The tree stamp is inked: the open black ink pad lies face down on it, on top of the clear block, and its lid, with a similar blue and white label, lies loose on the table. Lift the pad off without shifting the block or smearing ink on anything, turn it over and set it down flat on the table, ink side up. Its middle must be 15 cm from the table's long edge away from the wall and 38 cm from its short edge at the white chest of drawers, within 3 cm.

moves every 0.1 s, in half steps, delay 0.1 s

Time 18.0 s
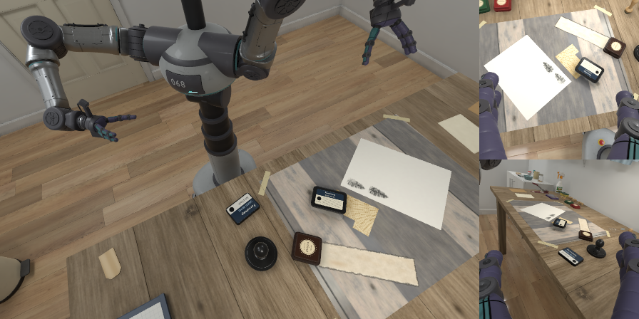C557 R416611353599507485487471405083t500450596i508549597m492549597e365578406 L573579364518573434402504479083t500550596i508451597m492451597e515545370

hold
L504502488500498497500
L512504469498498493500
L518508448495496491500
L523512429494492488500
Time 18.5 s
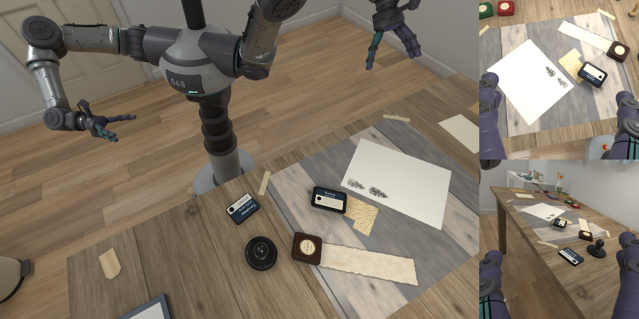C557 R416611353599507485487471405083t500450596i508549597m492549597e365578406 L575580360521572433403507478083t500550596i508451597m492451597e514545369

L521518415491490488500e487526455
L517524407489488489500e485532450
L514532404486484492500e481534452
L508538405487482495500e477536454
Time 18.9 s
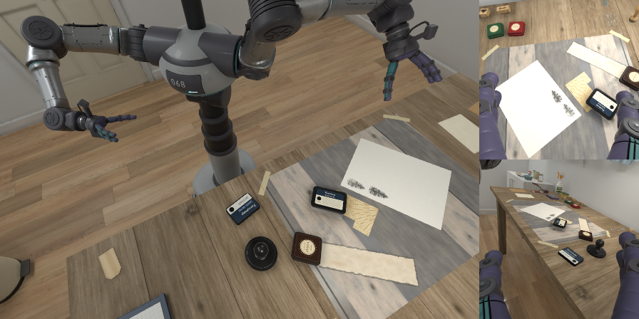C557 R416611353599507485487471405083t500450596i508549597m492549597e365578406 L579584341532565431406513469083t500550596i508451597m492451597e512551360

L500546409488480499500e473542453
L493556415488476503500e469546455
L486566423489472507500
L481574434490470510500
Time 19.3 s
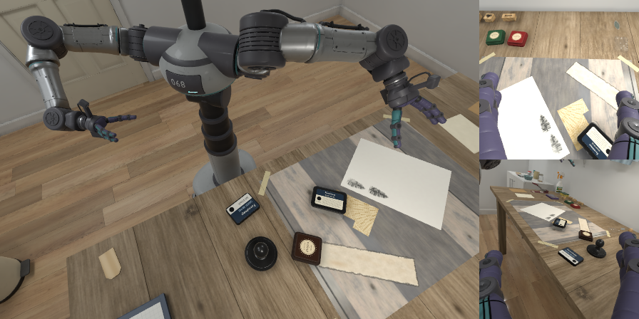C557 R416611353599507485487471405083t500450596i508549597m492549597e365578406 L579595322543559432412509453083t500550596i508451597m492451597e507560350

L475582447493470512500
L471586462496468515500
L469586475499468514500e464548477
L465586486500468516500e465546483
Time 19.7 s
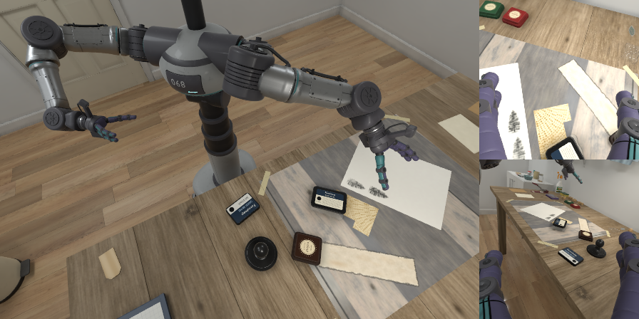C557 R416611353599507485487471405083t500450596i508549597m492549597e365578406 L574613311553561440426499433083t500550596i508451597m492451597e499569344

L464586497505468517500e470538489
L462584506508468516500
L460582515509470515500
L457580522509470515500
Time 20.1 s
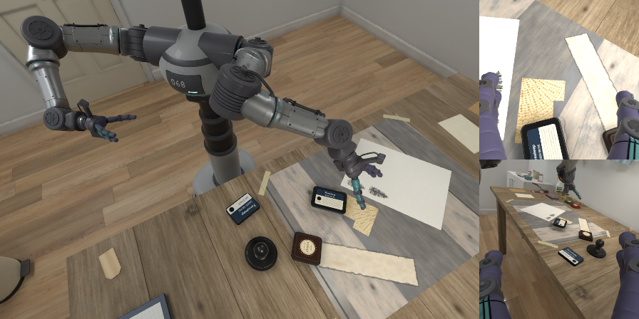C557 R416611353599507485487471405083t500450596i508549597m492549597e365578406 L566632311558569456444494417083t500550596i508451597m492451597e493578341

L459574526510470513500
L462564529511474511500
L466552527510478510500
L474538523509484507500
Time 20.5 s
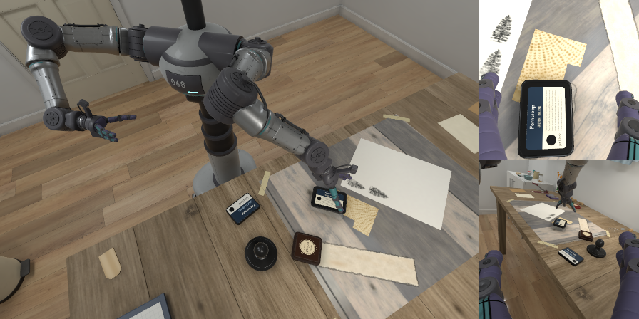C557 R416611353599507485487471405083t500450596i508549597m492549597e365578406 L558646317559576472461496408083t500550596i508451597m492451597e490580341

L483522515506490505500
L492508507
L499502502
hold
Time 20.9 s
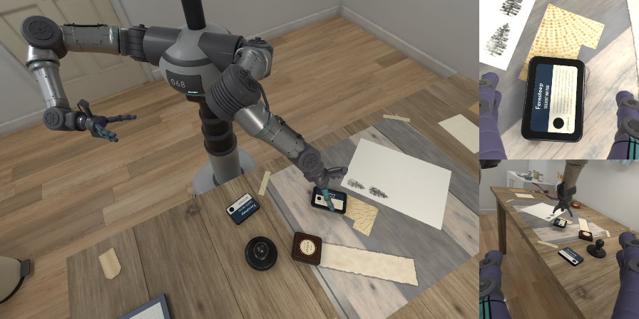C557 R416611353599507485487471405083t500450596i508549597m492549597e365578406 L554652320558579480469499405083t500550596i508451597m492451597e492579341

hold
hold
L508520499
L517542498
L520550498
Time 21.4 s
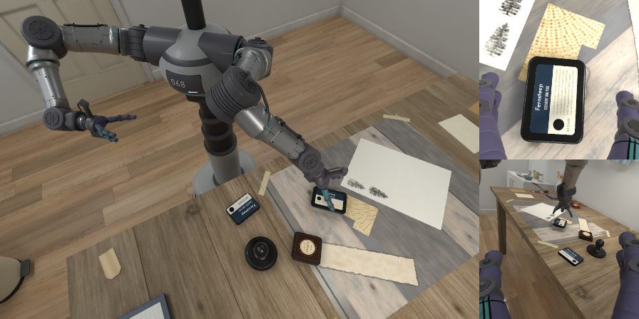C557 R416611353599507485487471405083t500450596i508549597m492549597e365578406 L555653320558579480469499405083t500550596i508451597m492451597e492581340

L515544497t500498500i500502500m500502500
L510534497t500495502i500504502m500504502
L506526499t500499500i500501500m500501500
L503516500
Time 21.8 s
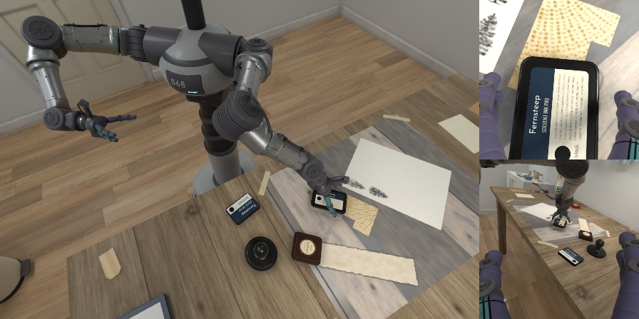C557 R416611353599507485487471405083t500450596i508549597m492549597e365578406 L558663319558579480469499405083t500548597i508452597m492452597e493592338

hold
hold
hold
L500500500503498500500t500498500
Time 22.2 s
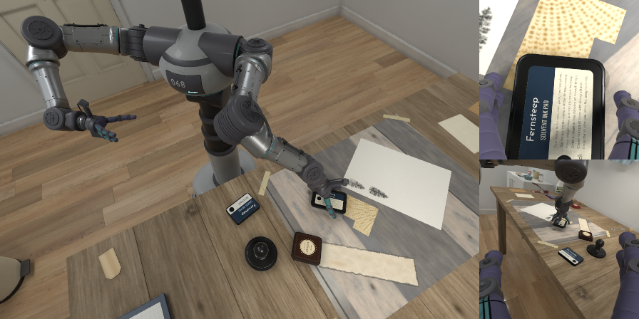C557 R416611353599507485487471405083t500450596i508549597m492549597e365578406 L558665319558579480469499405083t500548596i508452597m492452597e493594337

L500500497t500493502i500505502m500505502
Lt500499500i500501500m500501500
Lt500498499i500504499m500504499
Lt500496499i500506499m500506499
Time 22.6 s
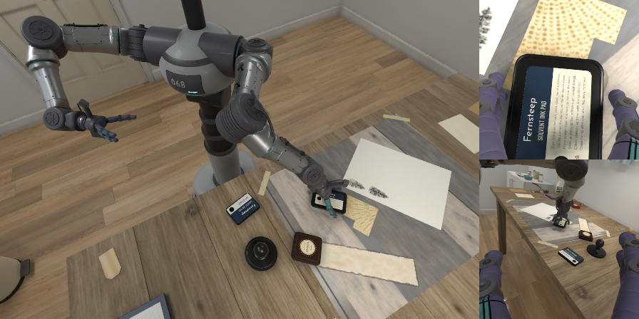C557 R416611353599507485487471405083t500450596i508549597m492549597e365578406 L558665319558580482470500405079t500545597i508455598m492455598e495593337

Lt500492499i500509499m500509499
Lt500490500i500510500m500510500
Li500510500m500510500
Lt500493502i500506501m500507501
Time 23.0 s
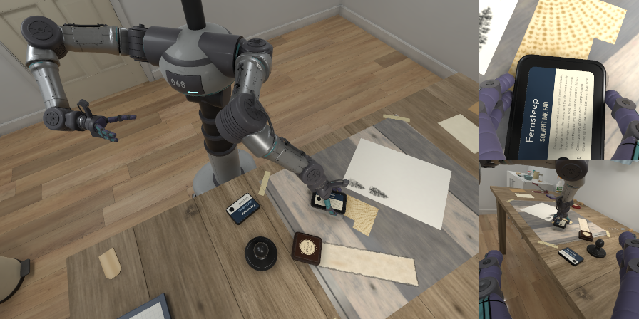C557 R416611353599507485487471405083t500450596i508549597m492549597e365578406 L558665319558580482470500405066t500540596i508462597m492462597e495593337

Lt500481501i500514501m500514501
Lt500472499i500519500m500520500
Li500519500
Lt500471496i500522498m500524498
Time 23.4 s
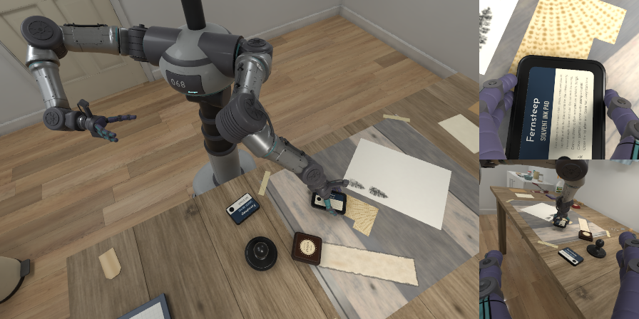C557 R416611353599507485487471405083t500450596i508549597m492549597e365578406 L558665319558579482470500405064t500539597i508464597m492463597e495593337

Li500519498
Li500518498m500526497
hold
L500498503
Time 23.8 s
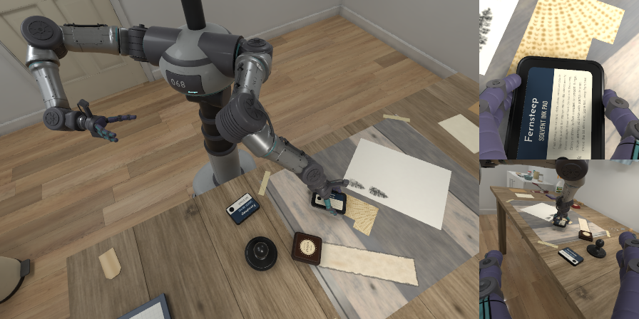C557 R416611353599507485487471405083t500450596i508549597m492549597e365578406 L558665319558579482470500405062t500538596i508467597m492462597e495593337

R508502493502502501500 L500486503
R518504486503504502500 L497472500
R526508480505504504500 L484456498
R530510475506506505500 L468446498501500506500
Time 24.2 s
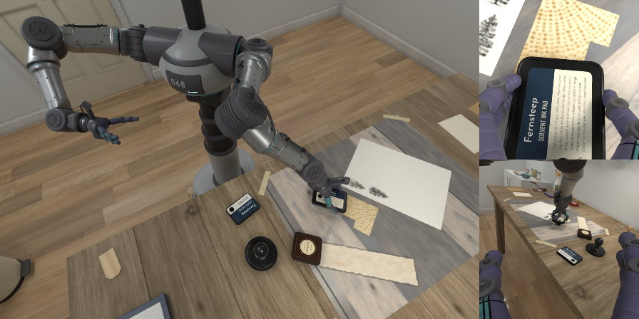C557 R419612351598509483486472405083t500450596i508549597m492549597e366578404 L558661319558580482470500405062t500538596i508467597m492463597e495589338

R535512472506508505500 L444450497506500518500
R540512468508508506500 L422458495508502529500
R547514463509508507500 L409464490508504535500e605412557
R548516461508508506500 L403470490510504536500e583452547
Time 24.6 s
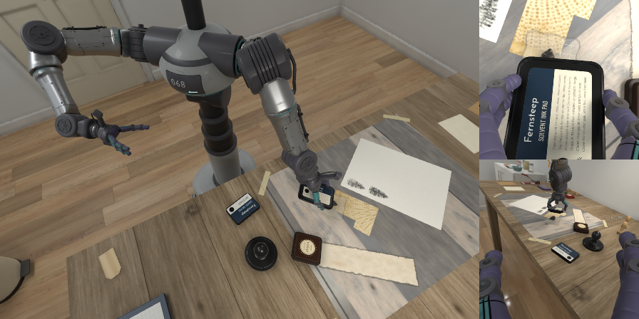C557 R425614345597513479483476404083t500450596i508549597m492549597e369577398 L547652318548586484469500405062t500538596i508467597m492463597e507567345

R548516461508510506500 L402474492510502536500
R548516461509510507500 L404476493510502536500
R550516463508510509500 L405480492510502536500
R550518463508510509500 L405482492510502536500
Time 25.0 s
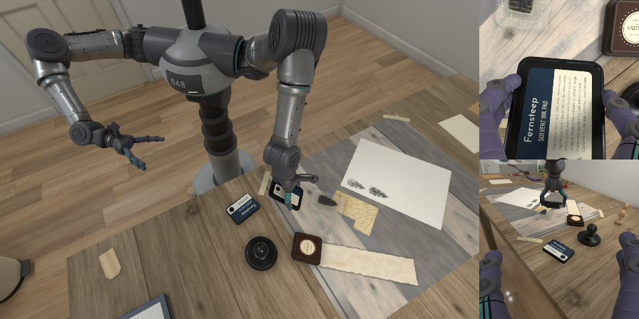C557 R437618336594520473477482404083t500450596i508549597m492549597e375578389 L523645316520598491467498406062t500538596i508467597m492463597e521560353

R550518463509510507500 L404484493510502536500
R550516465509510507500 L404486493511502534500
R550516468508508506500 L404486493511502534500
R546516470508508506500 L407486493510502536500
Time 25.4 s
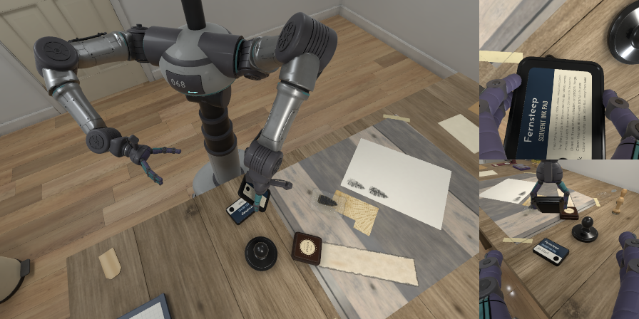C557 R448622328591528468471487405083t500450596i508549597m492549597e383579381 L501642315494600499466497406062t500538596i508467597m492463597e526563352

R540514475506508505500 L411490494508502535500
R536512480506506505500 L417492493508502532500e503538477
R530510485505506504500 L431492494507502526500e504538478
R524508489503504502500 L450494496505502519500e500526484
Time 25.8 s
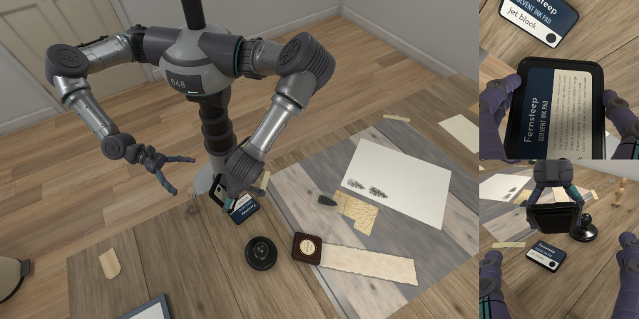C557 R456626322588533465467491406083t500450596i508549597m492549597e390581375 L482640313470595506465495406062t500538596i508467597m492463597e526570348

R514504495 L473496499503500510500
hold
R500500500
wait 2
R515500494502500507500
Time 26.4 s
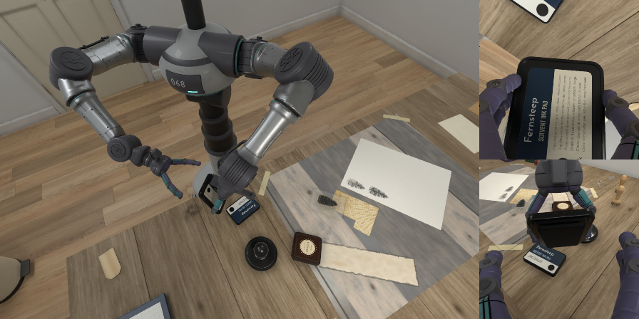C557 R459626321587534465465491407083t500450596i508549597m492549597e393582374 L477639313464593508465495406062t500538596i508467597m492463597e526573346

R528502487505498514500
R539504482503498515500
R539506482503498515500
R534510486
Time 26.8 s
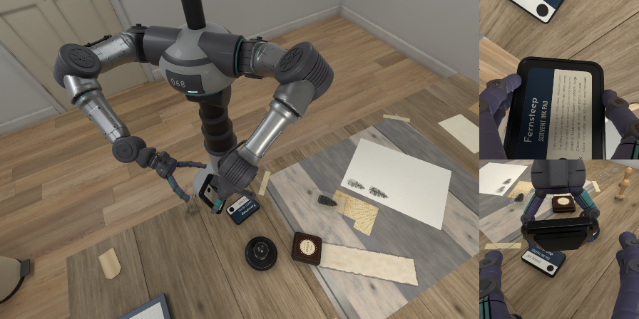C557 R464627319585541466467491406083t500450596i508549597m492549597e401579371 L477639313464593508466495406062t500538596i508467597m492463597e526573346

R527512488
R522510492500500500500
R518508494
R510506497
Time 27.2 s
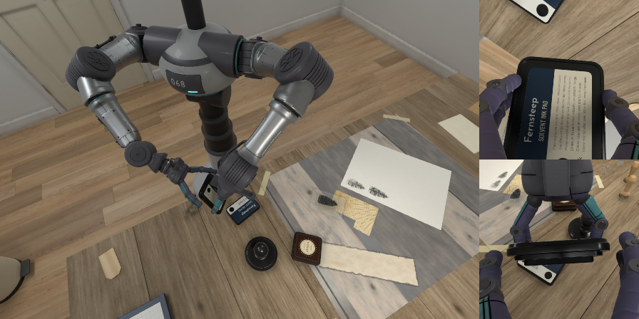C557 R470629316583545467468490406083t500450596i508549597m492549597e408581369 L477639313464593508466495406062t500538596i508467597m492463597e526573346

R503502500
hold
hold
R502498501t500501500i500499500m500499500
R502498501499500502500t500506503i500495502m500495502
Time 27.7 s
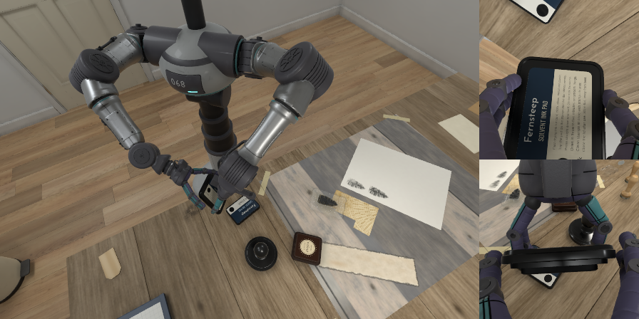C557 R472630316583545467468490406083t500450596i508549597m492549597e410582369 L477639313464593508466495406062t500538596i508467597m492463597e526573346

Rt500501500i500499500m500499500
Rt500503499i500497499m500497499
Rt500505498i500494499m500494499
Rt500509499i500491499m500491499
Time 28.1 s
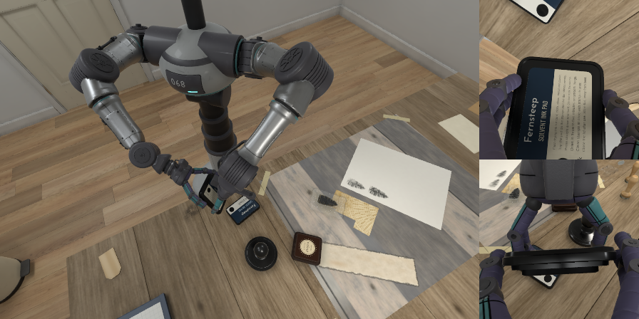C557 R472630316583545467468489406079t500454597i508545597m492545597e410581369 L477639313464593508466495406062t500538596i508467597m492463597e526573346

Rt500510500i500490500m500490500
Rt500509500i500496500m500496500
Rt500500501i500495500m500501500
Rt500503502i500495501m500493501
Rt500512502i500489501m500486501
Rt500521500i500484500m500481500
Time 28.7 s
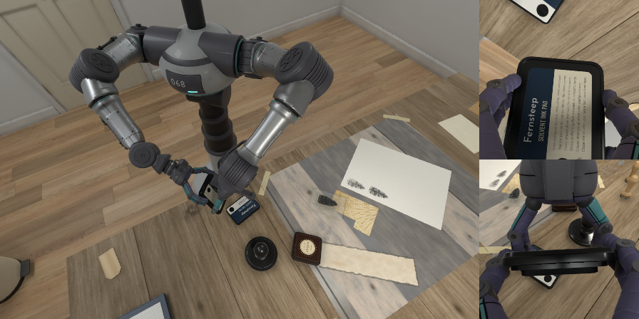C557 R472630316583545467468489406066t500460597i508536597m492538597e410581369 L477640313464593508465495406062t500538596i508467597m492462597e526573346

Ri500486500
Rt500522498i500485499m500481499
Rm500480499
hold
Lt500479499i500513499m500520499
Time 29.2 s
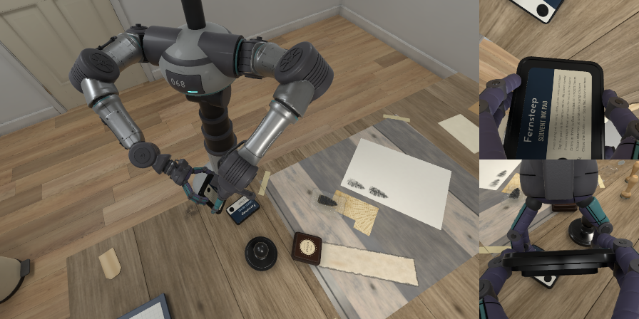C557 R472630316583545467468489406062t500462596i508533597m492537597e410581369 L477639313464593508465495406062t500538596i508467597m492462597e526573346

Lt500493500i500505500m500507500
Lt500501500i500499500m500499500
hold
Lt500501500i500499500
Li500499500m500500501
Lt500503500i500496500m500498500
Lt500506500i500490500m500494500
Lt500507500i500486499m500492500
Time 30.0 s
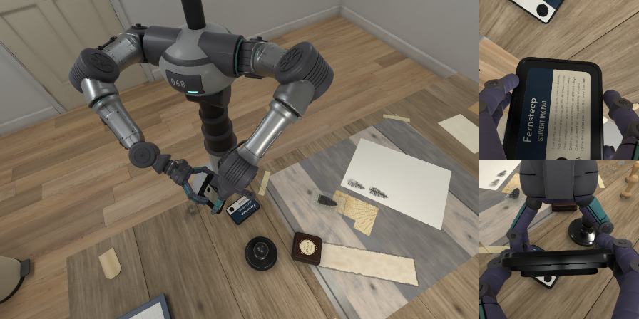C557 R472630316583545467468489406062t500461596i508533597m492537597e410581369 L477639313464593508465495406067t500540596i508465597m492459597e526573346

Li500490499m500495500
Lt500502500i500497500m500499500
Li500501500m500502500
L500498500t500501500i500501500m500501500
L506484499t500503500i500498500m500498500
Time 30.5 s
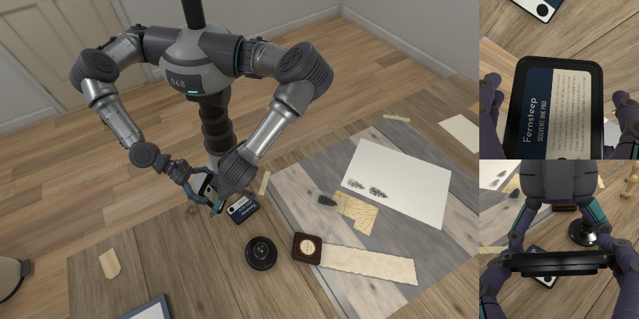C557 R472630316583545467468489406062t500461596i508533597m492537597e410581369 L477639313464593508466495406083t500547596i508453597m492453597e526573346

L511468499m500497500
L517454498
R500498500503500500500 L521444496500500497500
R500498500519510492500 L521434496498500493500
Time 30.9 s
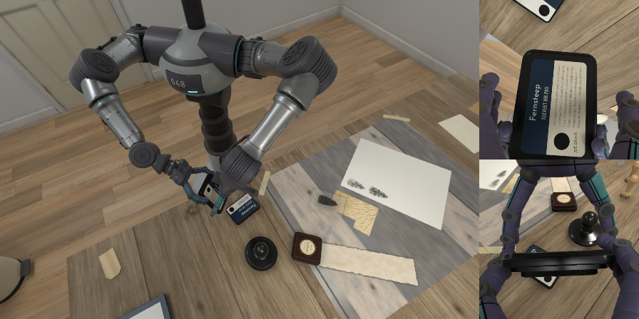C557 R472630316583545467468489406062t500461596i508533597m492537597e410581369 L479634313464593508466495406083t500550596i508451596m492451597e528571348

R500500500538520484500 L520426498494500488500
R500500500558532477500 L512422501492498481500
R500500500573540471500 L505426504491498475500
R499500502581544467500 L498440506491498473500
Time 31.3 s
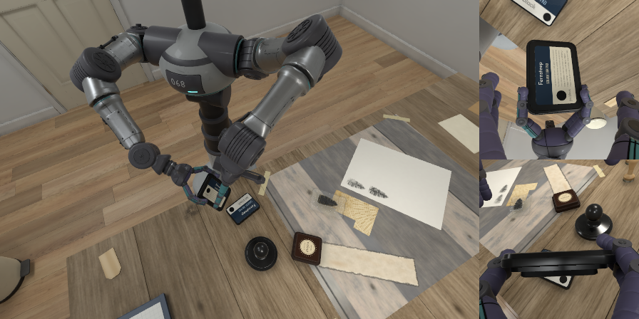C557 R472630315583545467456518412062t500461596i508533597m492537597e411580369 L483618312473596504466494406083t500550596i508451597m492450597e528564353

R499498502587548467500e520486503 L489458507490498474500
R502498501590548466500 L485472509488498473500
R502500501591550465500 L485478509488498473500
R500500500590550463500 L484482508491498473500
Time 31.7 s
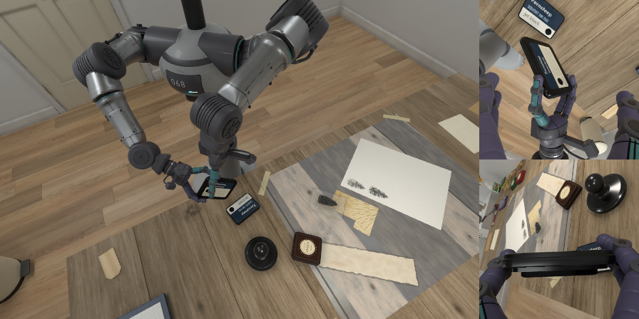C557 R472630316583545467444573461062t500461596i508533597m492537597e415578369 L482608313492600496466494406083t500550596i508451597m492451597e521556357

R500500500590548463500 L484488508491498473500
R500498500590548466500 L487494507490498474500
R500498500590548466500e494500501 L489502504490498474500
R500500500591550465500 L493510502488498473500
